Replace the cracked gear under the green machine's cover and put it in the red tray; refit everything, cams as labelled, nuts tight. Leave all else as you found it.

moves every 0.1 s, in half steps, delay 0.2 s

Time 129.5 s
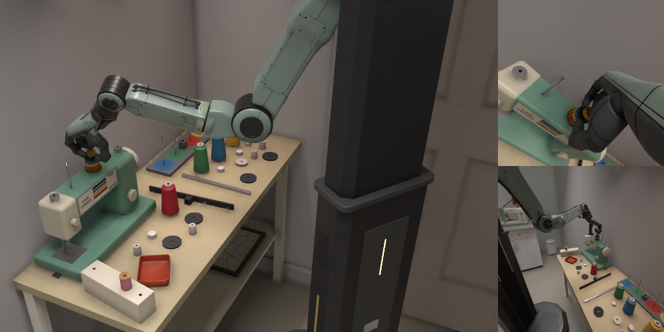C532 R392710585507599516409500542017t523531629i523581630m508553589r487549579e503666562

R474500524
R488500524i499504501
R506500519
R514498519t497501499
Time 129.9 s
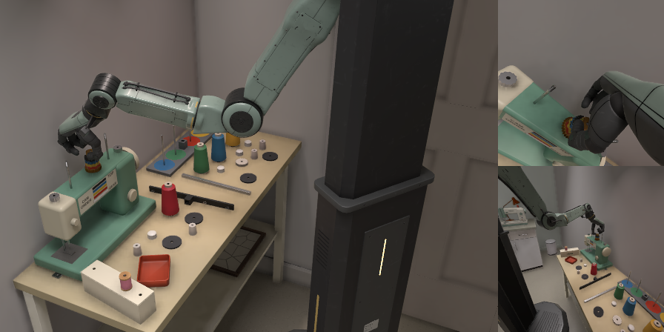C532 R386710589508599515409500542018t524530629i523581630m508553589r487549579e497663563

R513502523t495501499
R508502527t494502498
R501500531
R497500530t494504498
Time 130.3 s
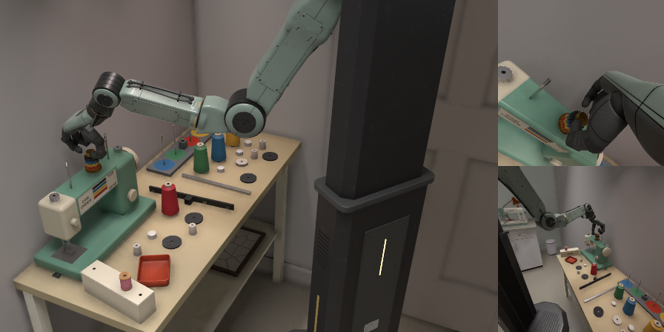C532 R389710591507598516409500542020t526528630i523582630m508553589r487549579e498664564

R500498521
R512498507t499503498
R530500489t501501500
R539500478t503499500
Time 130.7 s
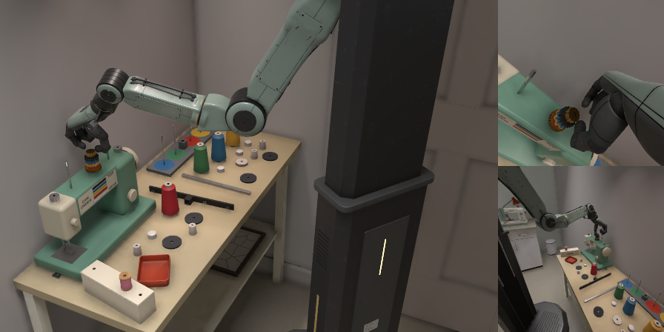C532 R390710597507599515409500542017t519531628i523582630m508553589r487549579e499664566

R529498477t503499501
R511500480t502499501
R493502483i500499500
R484502482
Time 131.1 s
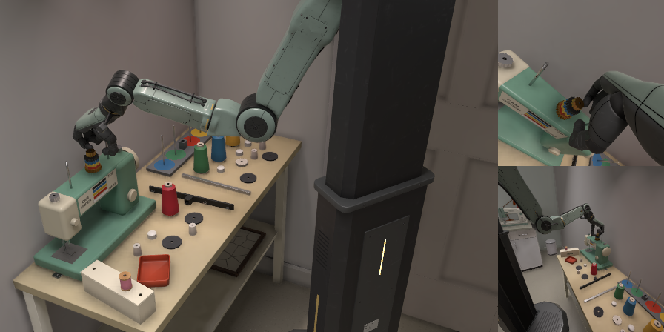C532 R396709593507599516409499542018t522531628i522584631m508553589r487549579e505667564

R487500477i501495499
R494500475
R501500475i501494498
R505500475i501493498
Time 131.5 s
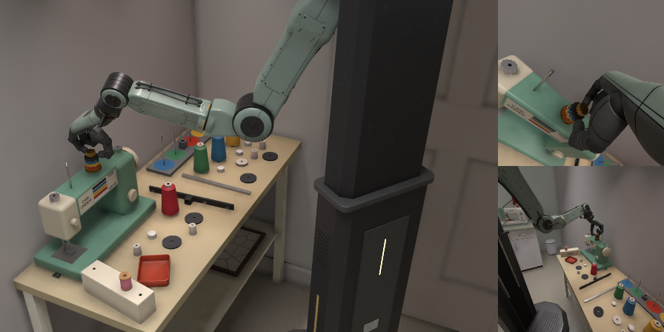C532 R393710589507599515410500543020t522531629i522586632m508553589r487549579e504666563

R497500484i501492497
R484500494i501492497
R471498509
R464498519i500499500
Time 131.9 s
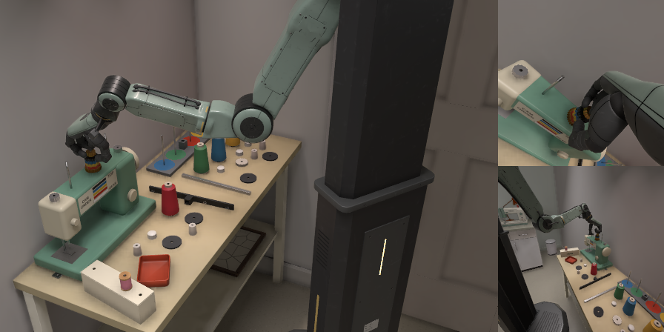C532 R392710585508599516409500542017t522531629i523581630m508553589r487549579e503666562

R473500523i499503501
R490500522i499504502
R508500519
R516500518
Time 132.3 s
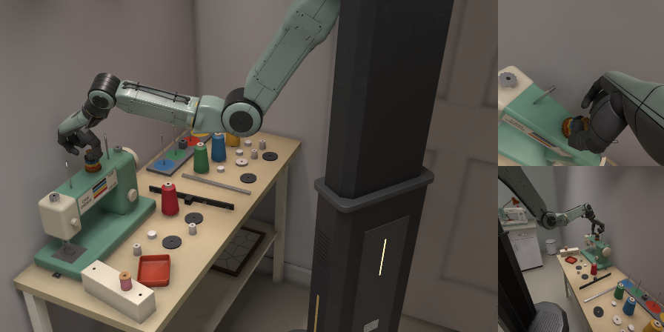C532 R386710589508599515409500542017t523530629i523580630m508553589r487549579e497663563

R515502523t496501499
R509502529t495501499
R501500531t494502499
R495500531t494504498
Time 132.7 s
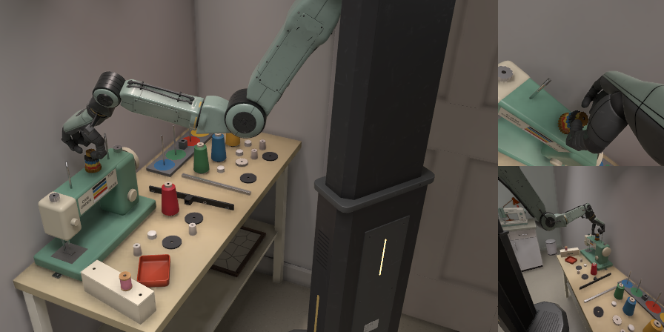C532 R389710591507598516409500542020t526529630i523582631m508553589r487549579e499664564

R499500519
R514500504t499504498
R530498489t501502500
R540498480t502499501
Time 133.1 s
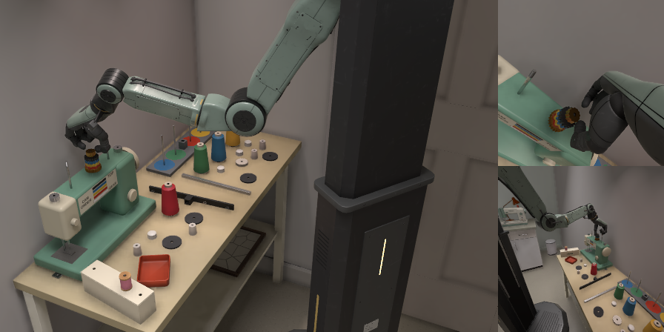C532 R390710597507599515409500542017t519531628i523582631m508553589r487549579e499664566

R529500479t503498501
R511500480
R492502481
R484502482
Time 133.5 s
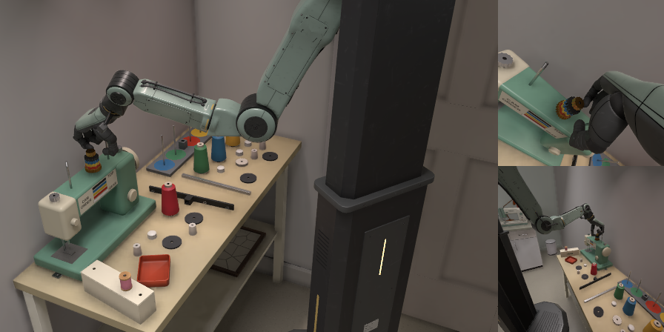C532 R396709593507599516409499542018t522531629i522584632m508553589r487549579e506667564

R487502477i501496498
R494502473
R500500473i501494498
R504500478i501493497
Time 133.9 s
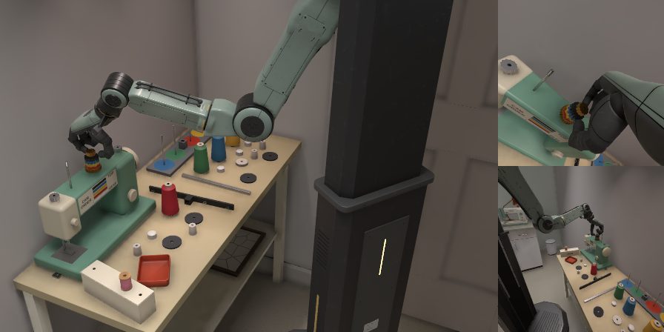C532 R393709589507599515410500543020t522530629i522586632m508553589r487549579e504666564

R498500486i501492497
R486500494
R471498509i501495498
R464498519i500499500
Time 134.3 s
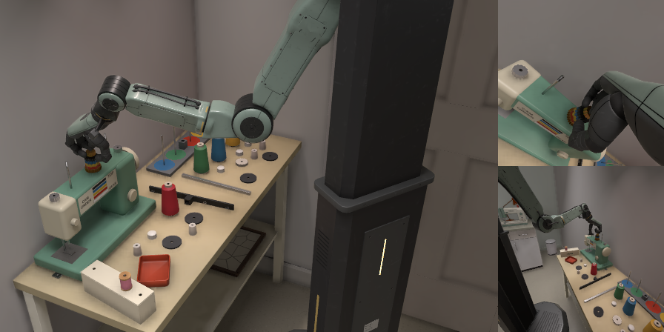C532 R393710585507599515409500542018t522530629i523583630m508553589r487549579e503666562

R473500523i499503502
R487500520
R498500513
Ri500501500
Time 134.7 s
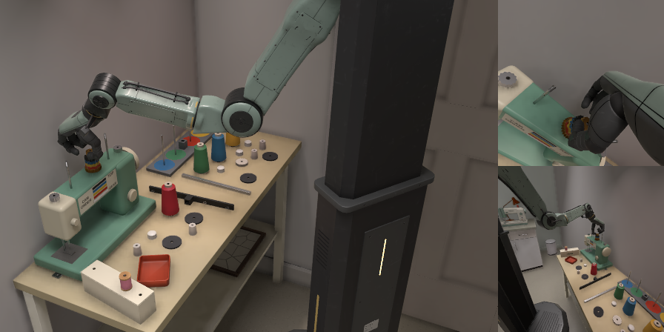C532 R386710589508599515409500542017t523530629i523580630m508553589r487549579e497663563

Rt497502500
Rt496502499
R500500508
R510500512t495503499
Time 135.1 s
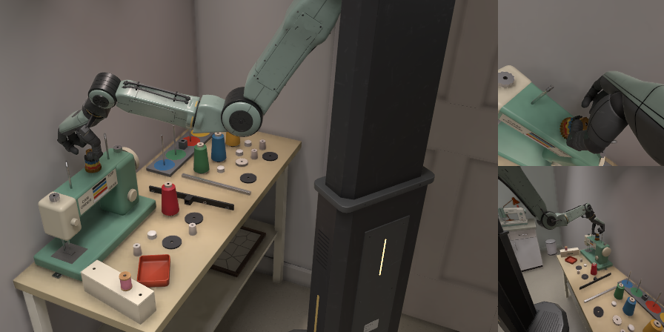C532 R386709589507599516409500542019t525529629i523582630m508553589r487549579e496663564

R515500516
R513502523t494503499
R509502529
R501500531t494505498
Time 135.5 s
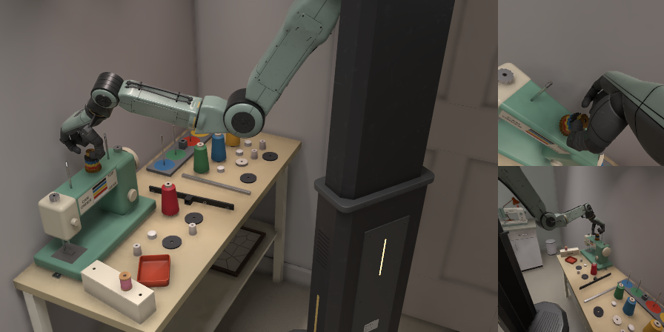C532 R388709590507598516409500542019t524529629i523582630m508553589r487549579e498663564

R494500529
R501500516
R516498504t502504499
R532498488t503500500
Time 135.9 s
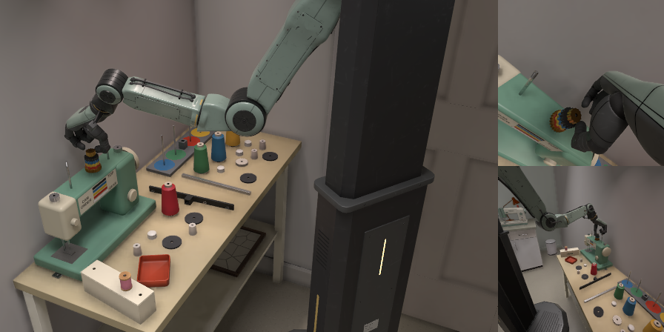C532 R389710596507599516409500542016t518532628i523582630m508553589r487549579e499664566

R538498480t504498501
R527500479t503497501
R511502480
R495502483
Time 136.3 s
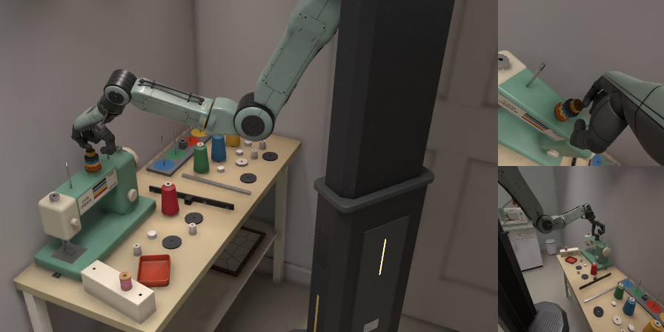C532 R396709594507599516409500542016t521532628i523582630m508553589r487549579e504667565

R486502481
R487500477i501496499
R492500473i501495499
R500500473i501494498
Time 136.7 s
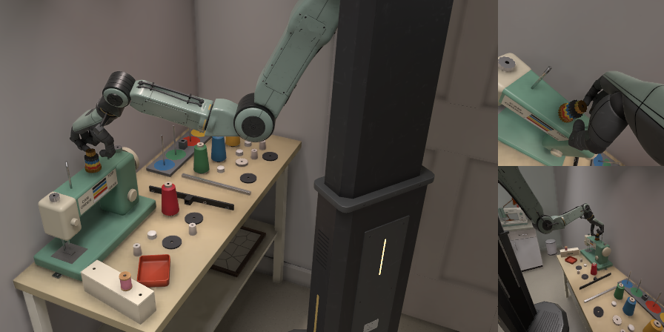C532 R394710591507599515410500543019t522531629i522585631m508553589r487549579e504667564

R505500475i501493498
R497502484i501492497
R484500496
R472498511
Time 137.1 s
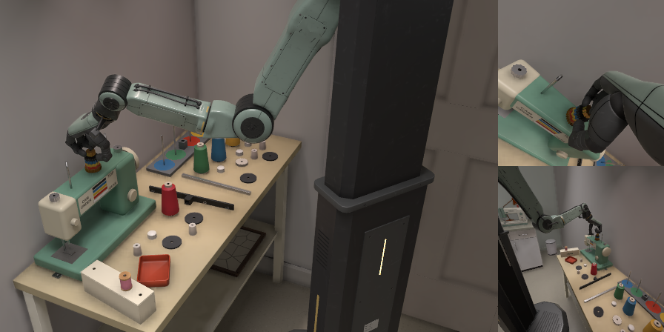C532 R393710585507599515409500542018t522531629i523583631m508553589r487549579e503666562

R464500519i500501501
R473502523i500503501
R488500522i499503501
R507498517
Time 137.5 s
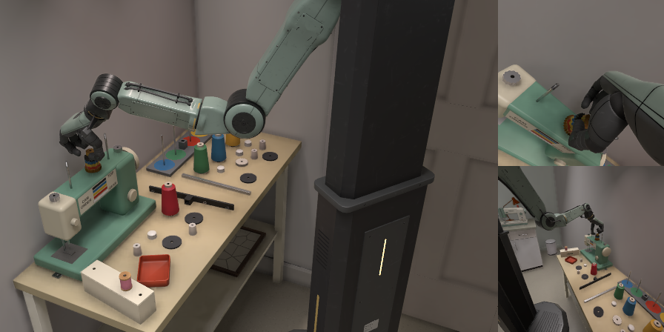C532 R387710588508599515409500542016t522531629i523579630m508553589r487549579e498664563

R516498518
R513502523t496501499
R508502527t495502499
R501500531t494503499
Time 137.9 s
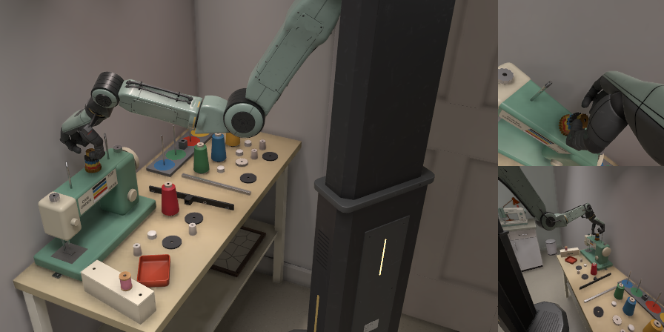C532 R388709590507599516409500542019t526529629i523581630m508553589r487549579e498663564

R495500531t494504498
R500498521
R514498504t499504498
R530500489t501501500
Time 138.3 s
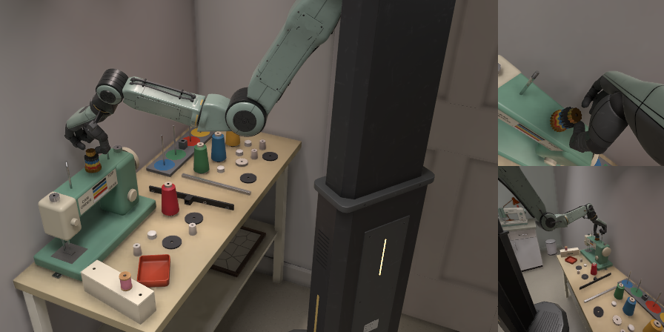C532 R390710596507599516409500542018t519530629i523581630m508553589r487549579e499664566

R537500478t502499501
R529498477t503498501
R511500480
R493502483i500499500
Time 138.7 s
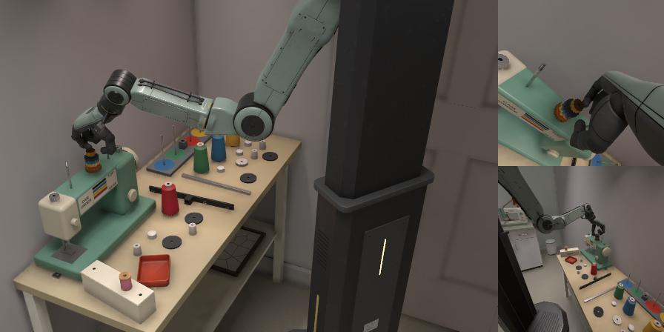C532 R396709593507599516409500542016t521532628i523582630m508553589r487549579e504667565

R486502481
R489502476i501496499
R494502473
R500502473i501494498
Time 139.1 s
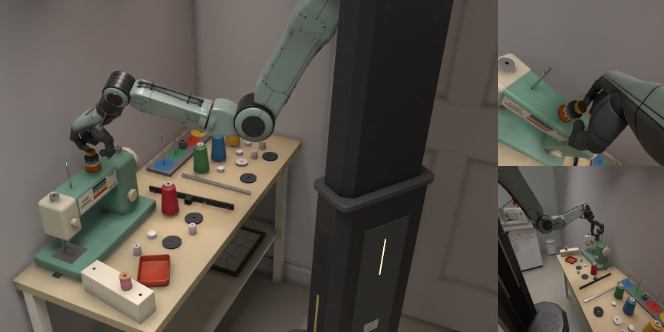C532 R394709591507599515410500543019t522531629i522585631m508553589r487549579e504667564

R503502476i501493498
R498502486i501492498
R486500496
R471500509
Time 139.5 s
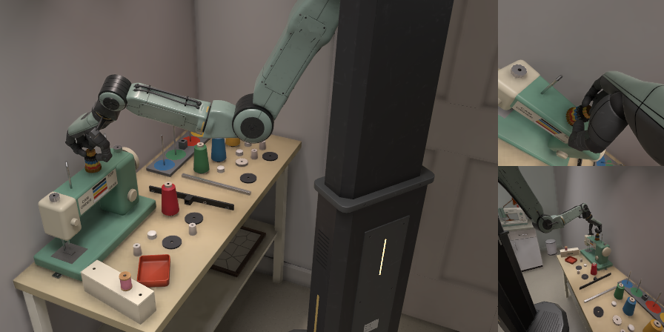C532 R393709585507599516409500542019t522530629i523583631m508553589r487549579e503666562

R464500519i500501500
R473500523i499503501
R488498522
R506498519
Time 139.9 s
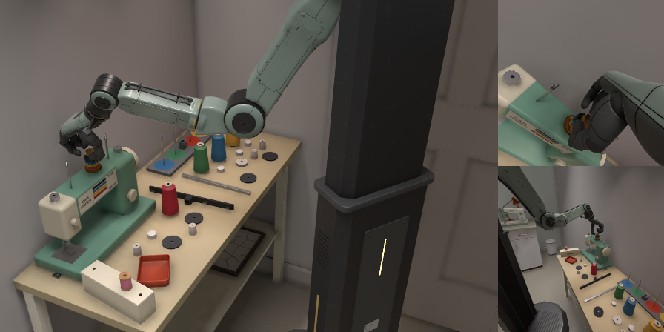C532 R387710588508599516409500542016t522530629i523579630m508553589r487549579e498664563

R516498518i500501500
R515502523t496502499
R508502527t495502499
R498500530t494503499
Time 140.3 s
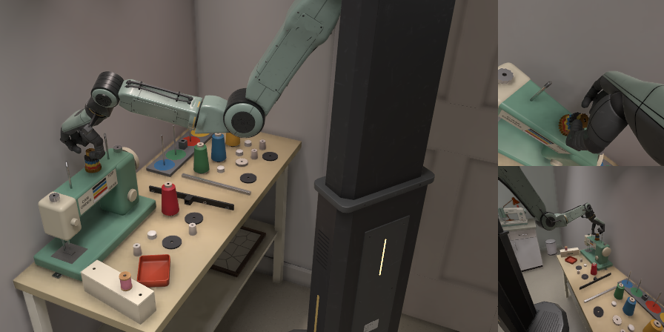C532 R388709591507598516409500542019t526529629i523582631m508553589r487549579e498663564

R494500529
R499500519t497505498
R514500504
R531498491t501502499
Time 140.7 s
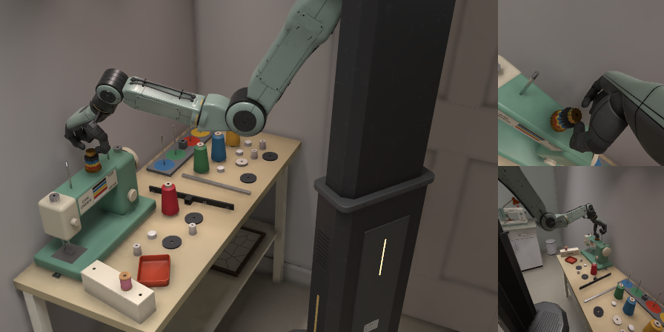C532 R389709596507599516409500542019t519530629i523582630m508553589r487549579e499664566

R540498480t502499500
R529498477t503498501
R510500478
R493502483
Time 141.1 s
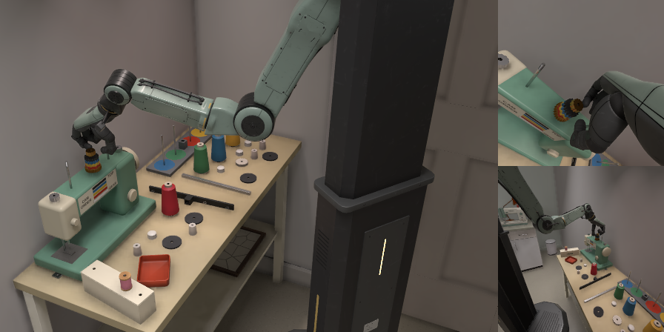C532 R396709593507599516409500542016t521532628i523582630m508553589r487549579e504667565

R484502482
R487502477i501496499
R494502473i501495499
R500502473i501494498
